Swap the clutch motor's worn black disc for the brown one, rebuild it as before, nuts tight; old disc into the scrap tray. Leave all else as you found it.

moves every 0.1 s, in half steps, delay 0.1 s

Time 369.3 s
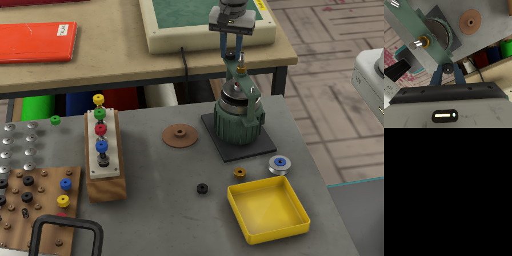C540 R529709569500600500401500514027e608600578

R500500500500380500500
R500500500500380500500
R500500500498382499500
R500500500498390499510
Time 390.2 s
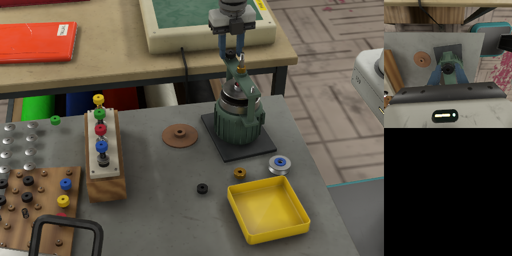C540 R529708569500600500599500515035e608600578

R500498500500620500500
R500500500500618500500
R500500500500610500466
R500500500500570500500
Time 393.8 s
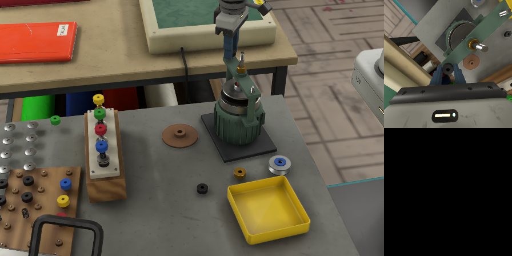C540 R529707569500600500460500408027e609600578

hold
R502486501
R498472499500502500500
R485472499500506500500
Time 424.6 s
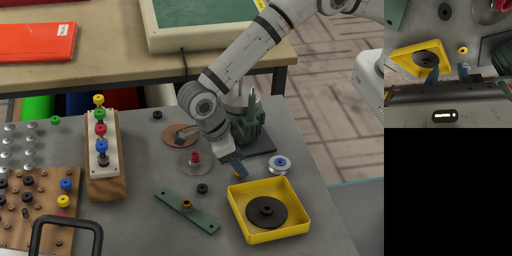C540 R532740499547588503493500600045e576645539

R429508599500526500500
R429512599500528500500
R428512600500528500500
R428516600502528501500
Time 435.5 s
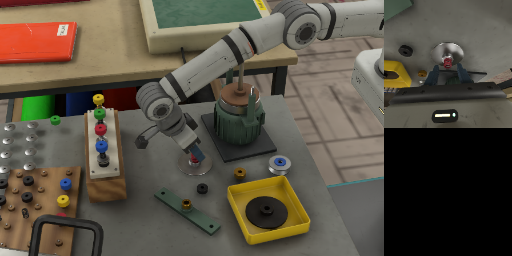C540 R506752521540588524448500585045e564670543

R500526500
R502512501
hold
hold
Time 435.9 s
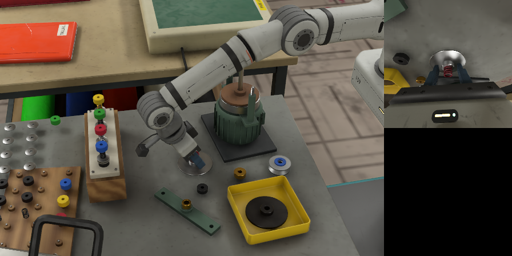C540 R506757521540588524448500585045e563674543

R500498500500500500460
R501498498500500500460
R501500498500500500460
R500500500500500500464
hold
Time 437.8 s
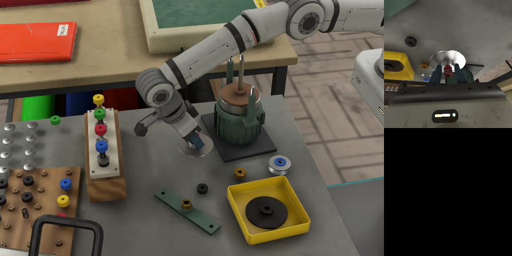C540 R507739521540589523449500586032e565662544

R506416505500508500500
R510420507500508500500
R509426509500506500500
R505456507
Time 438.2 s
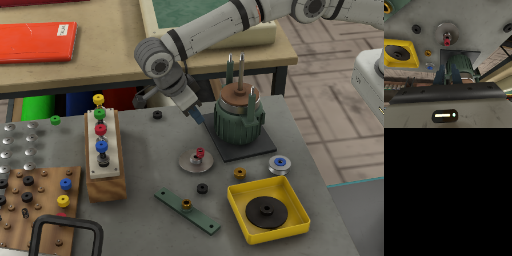C540 R508721523542588521455500589012e568653546

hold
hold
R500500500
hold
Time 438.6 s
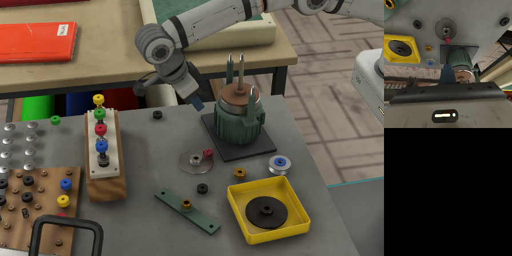C540 R508716523542588521456500590000e569650547

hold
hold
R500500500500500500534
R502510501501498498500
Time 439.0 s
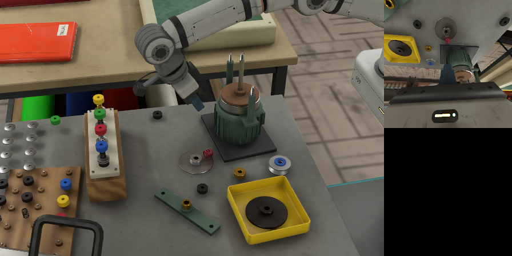C540 R508715523542588521456500590000e569650547

R505524503503496495500
R509548505504494493500
R512570506505494491500
R516590508505492489500
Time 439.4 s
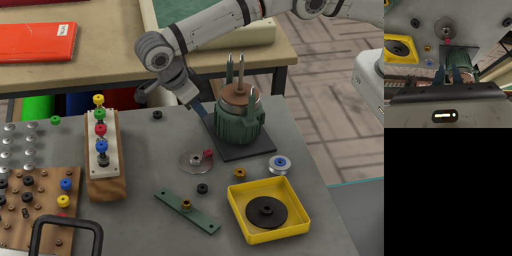C540 R509721524544587523453500588023e568653546

R515600510505492489500
R513594509505492489500
R512580506506494492500
R509558505505496496500
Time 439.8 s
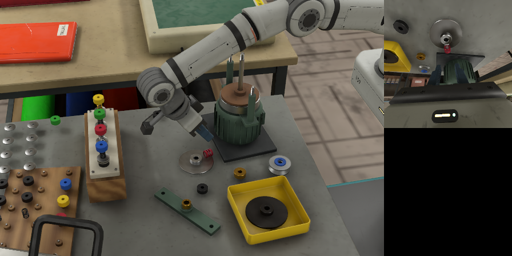C540 R512740526549582529449500586034e565664544

R505536503501498498500
R502514501500498500500
hold
hold
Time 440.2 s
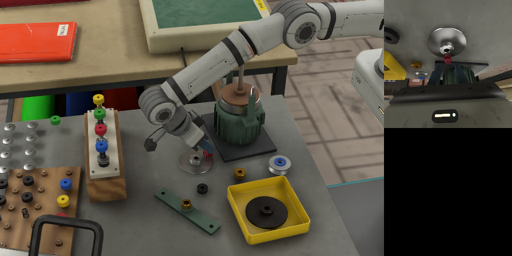C540 R514749527551580532447500585034e564669543

hold
R499512502
R499526502500502500500
R499534502
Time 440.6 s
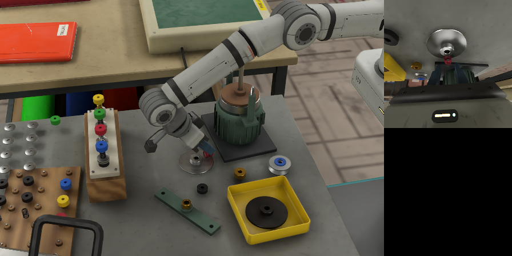C540 R514751527551580532446500584034e564670543

R499530502
R500518500
R500506500
hold
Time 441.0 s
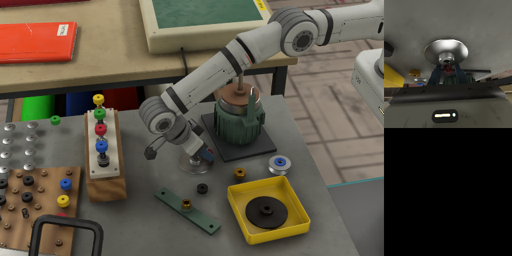C540 R513756527551580532447500585034e563674543

R500500500500500500466
R500498500
hold
hold
hold
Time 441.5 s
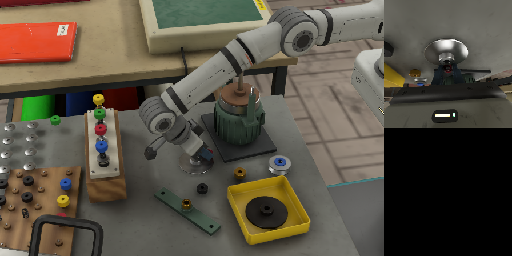C540 R513756527551580532447500585020e563675543

hold
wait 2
R500484500
R500470500
R502468501499502502500
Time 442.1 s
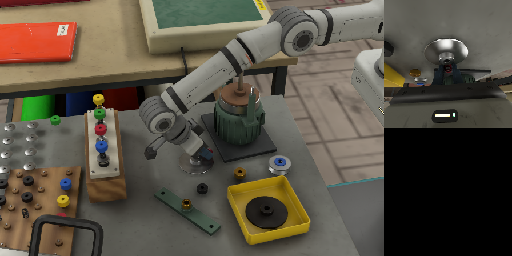C540 R513755527551580532447500585020e563674543

R502478501498504504500
R500486500495512506500
R499492497492518512500
R499494497490526520500
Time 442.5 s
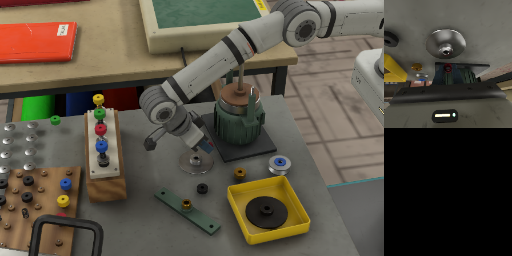C540 R514750527550582528451500587020e564667544

R499494497489534526500
R496494498491540531500
R493496496491544536500
R494496495492544537500
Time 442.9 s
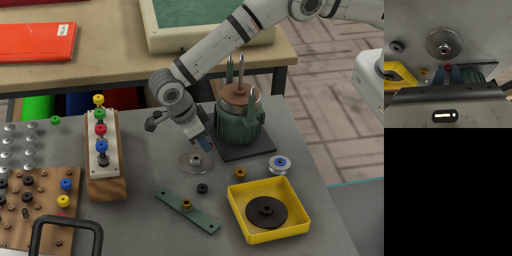C540 R513749526539591512472500596020e567652549

R493496496496544538500
R491496495500544538500
R489496495503544538500
R489496495506544537500
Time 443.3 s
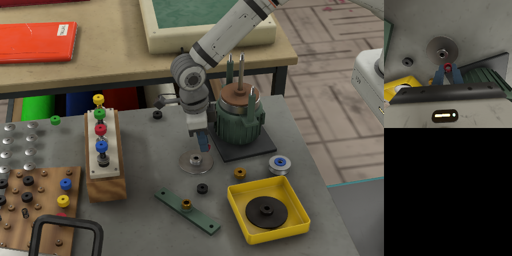C540 R511749525514599500505500600020e574636553

R488496496509546536500
R489496495511546535500
R490498497516544535500
R492498498518544534500
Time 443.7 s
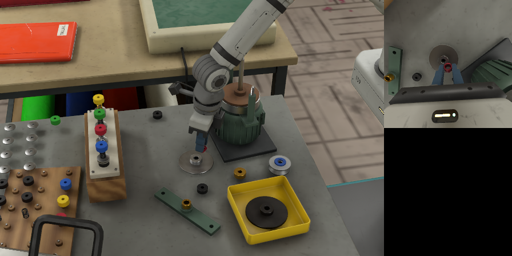C540 R509748524488599505537500593020e581629550

R492498498519546532500
R492498498523546530500
R492498498526546529500
R495500497528546528500
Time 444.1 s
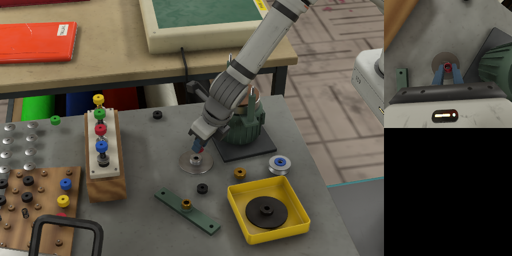C540 R507748524470592526565499576020e584630543

R496500498530546524500
R496502498532544521500
R498502499531542518500
R501502498528538515500
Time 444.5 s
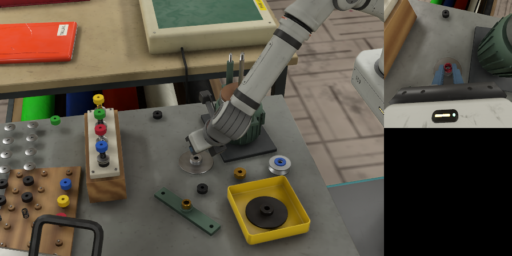C540 R506748523468577555586500550020e582641532

R501502498524532510500
R499504497520524506500
R500506500514516503500
R500510500508508502500
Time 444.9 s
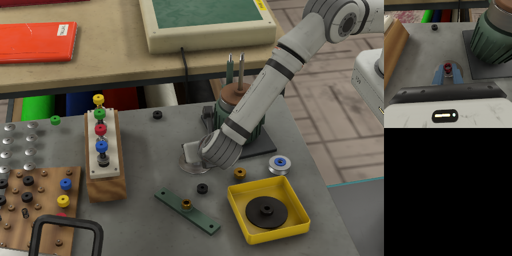C540 R506749523478563574596500528020e579657525

R500512500
R500510500
R500502500500500500500
hold
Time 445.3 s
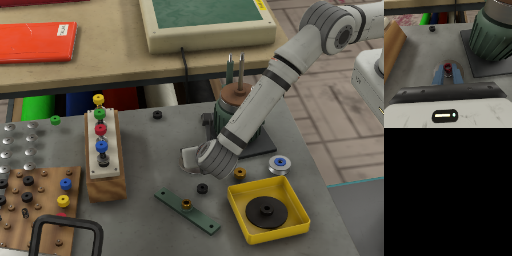C540 R506751523480560577597500525020e578661524

hold
R500508500
R500516500
hold
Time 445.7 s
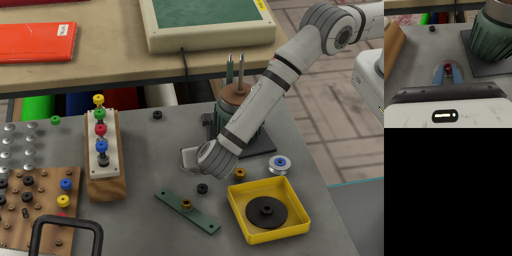C540 R506751523480560577597500525020e578662524

R500506500
hold
hold
R500504500498500499511
R500502500498500499515
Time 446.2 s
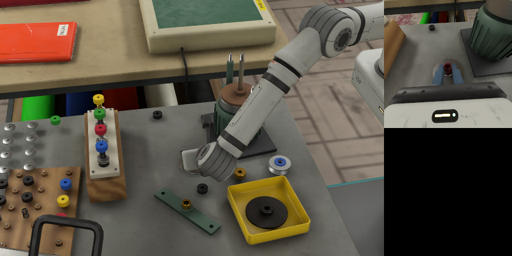C540 R506752523480560578597500524020e577663524

hold
hold
hold
R500496500
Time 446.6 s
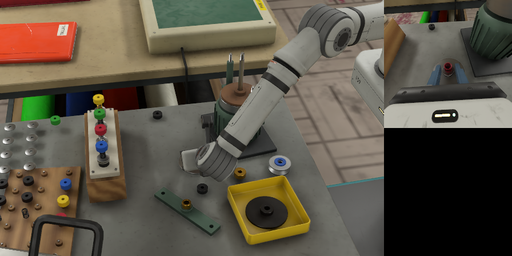C540 R506753523481560577597500524035e577663524

R500486500
R500476500
R500474500
R500480500497496501500
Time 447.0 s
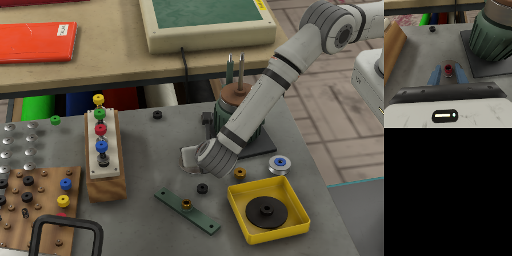C540 R506749522481561577597500524035e578661524

R502488501492488498500
R502494501487480495511
R499496502480472492500
R497498501474466489500
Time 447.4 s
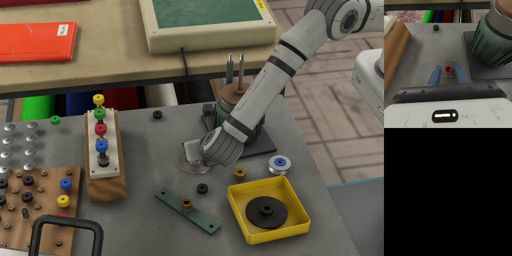C540 R506747522474566570594500535035e580653526

R499498502472460485500
R499498502471454483500
R498498499470452480500
R498498499472452476500
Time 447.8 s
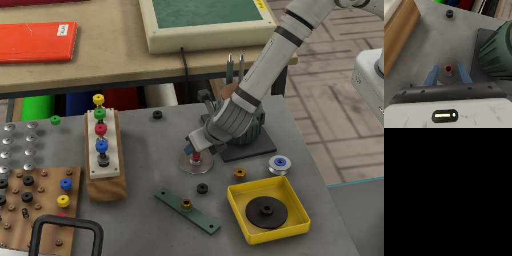C540 R506747523465582545578500562046e583638534

R498500499475454474500
R499500497476454472500
R502500496480452469500
R503498499482452469500
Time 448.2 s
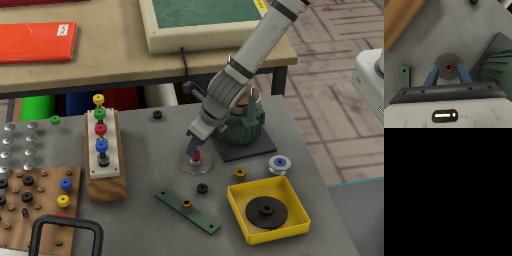C540 R505747522471594518553500585046e583630544

R501500498486452466500
R501500498489452465500
R504500497491452464500
R505498498493452465500
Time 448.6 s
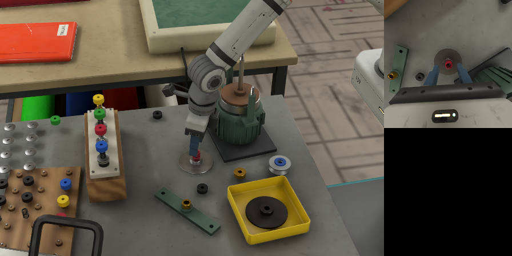C540 R506747522492600502521499598046e579631550

R504498500496450464500
R503498499500452464500
R503498499505452464500
R504498502507452465500
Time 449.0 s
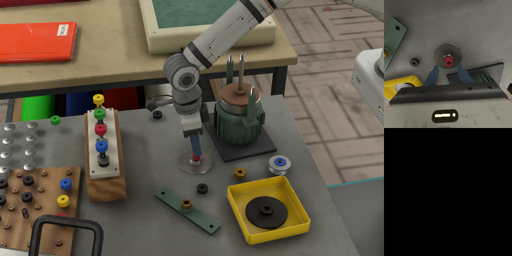C540 R506746522518598503485500599046e572641551

R503496504508456468500
R503496504510462471500
R504498502511470479500
R502500501508478484500
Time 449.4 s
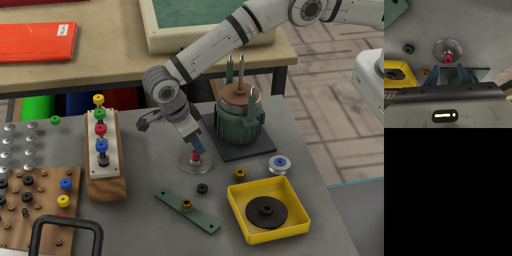C540 R507746523537591517456500590046e566657547

R501502503505486491500
R501504503503492495500
hold
R500500500
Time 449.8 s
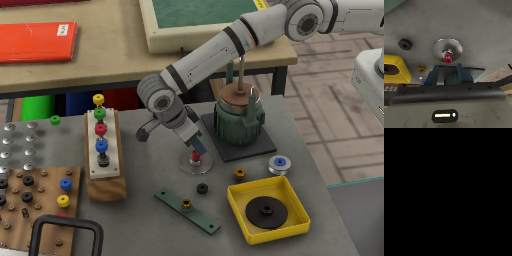C540 R507746523540588524448501585046e564665544

hold
hold
R500510500
R500520500
R499536497
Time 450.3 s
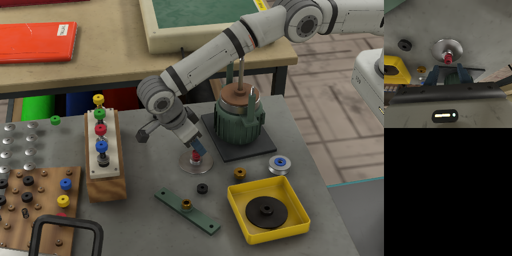C540 R507748523540588524448500585046e564666544

R501544498
R500540500
R500526500
hold
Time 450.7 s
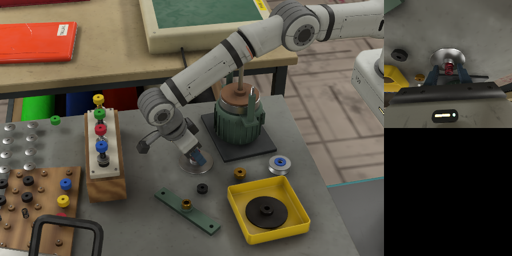C540 R507756523541588524448500585046e563671544

R500502500
R502500501500500500460
R502500501500500500460
R500500500502500501460
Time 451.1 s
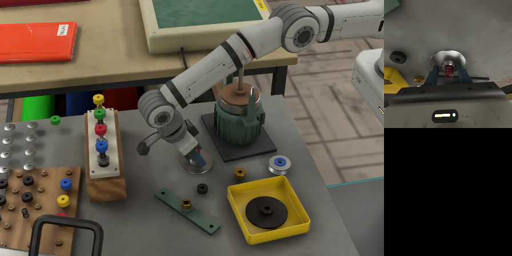C540 R507757523540588524448500585043e563672544

R500498500502500501462
hold
hold
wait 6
R500492500
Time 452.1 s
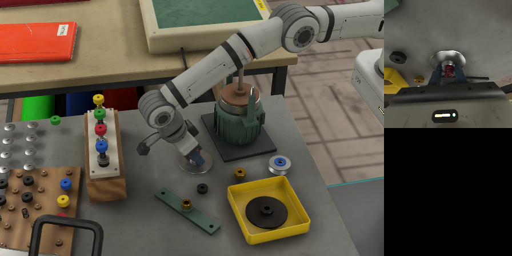C540 R507757523540588525448500585032e563672543

R500482500
R502466501
R502452501
R500436500499502502500
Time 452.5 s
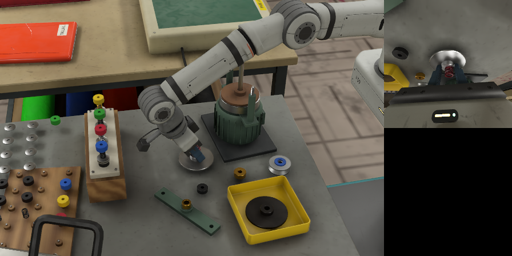C540 R507752523540588525448500585032e564669544

R502426501498504499500
R503418504498506499500
R503416504500506500500
R504414505502508501500
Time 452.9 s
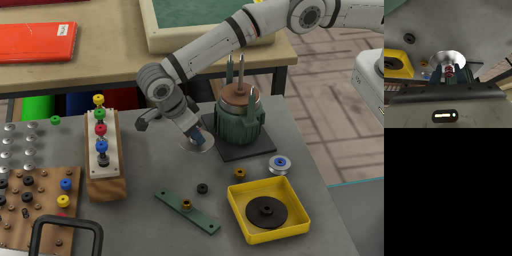C540 R507737523541589523451500587032e565660545

R506416505500508500500
R510416507501508498500
R511416510501508498500
R512416511500508500500
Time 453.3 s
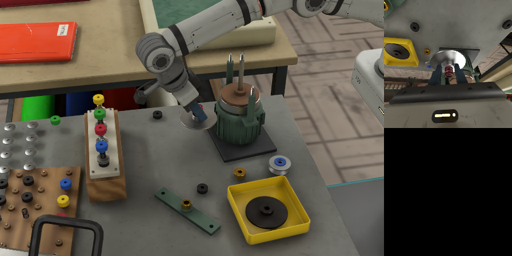C540 R509719524542588521456500590032e568651547

R515416514500506500500
R519418516500506500500
R522420518500508500500
R526424524500508500500
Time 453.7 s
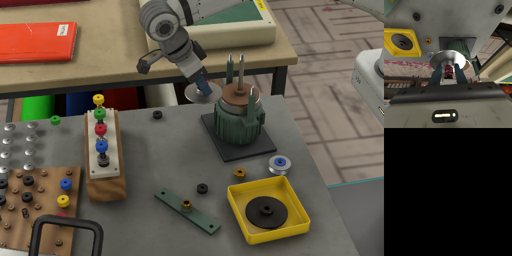C540 R512702527543589518461500592032e572641550

R531428532501508498500
R537436537501508498500
R544444541500508500500
R552458547500508500500
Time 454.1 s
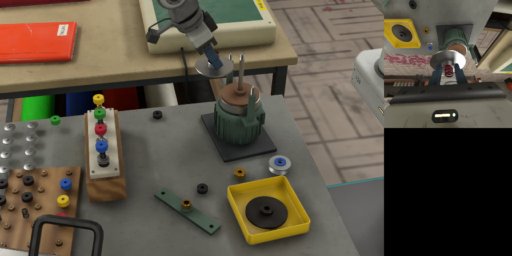C540 R519688534544588516466500594032e579628556

R556472553500508500500
R555488555500506500500
R552500552500506500500
R542514540
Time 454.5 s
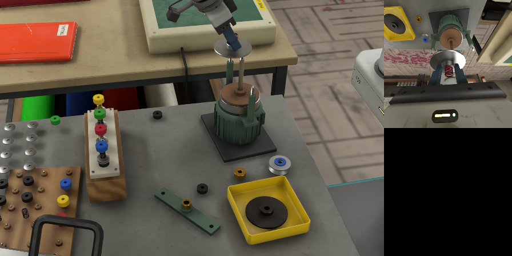C540 R530684545544589513471500596032e590614564

R528520528501502498500
R515520514
R506514505
R502508501
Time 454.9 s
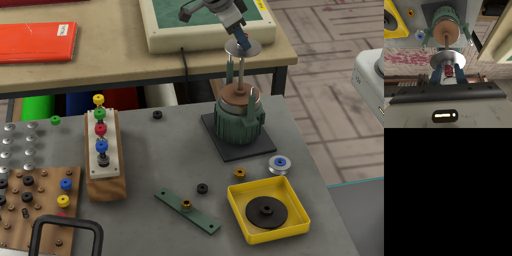C540 R536688551545588513473500596032e596609567

R500502500
hold
hold
R498506499
R498516499
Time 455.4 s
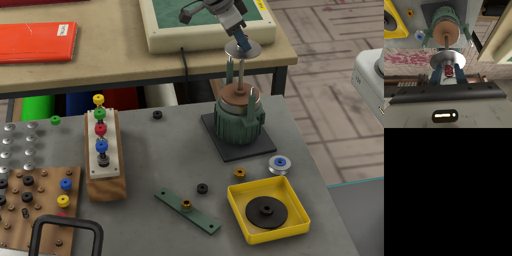C540 R536689551545588513473500596032e595609567

R501524498
R501526498
R500526500
R500526500
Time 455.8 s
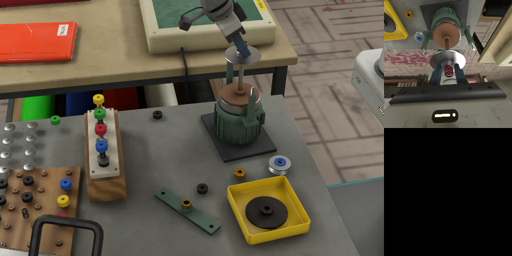C540 R536693550545588513473500596032e594610567

R500526500
R500526500
R500526500
R500528500
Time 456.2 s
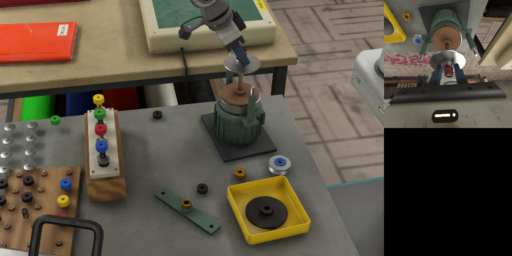C540 R536700550545588513473500596032e592612566

R500538500
R500552500
R500560500
R500558500
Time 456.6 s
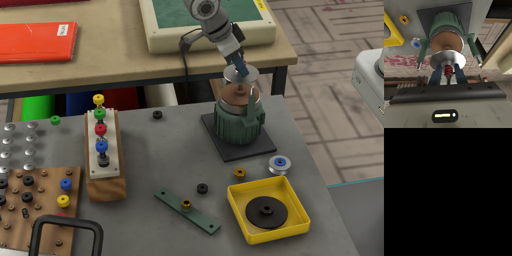C540 R536708550545588513473500596032e589615565

R500544500
R500526500
R500510500499502502500
hold
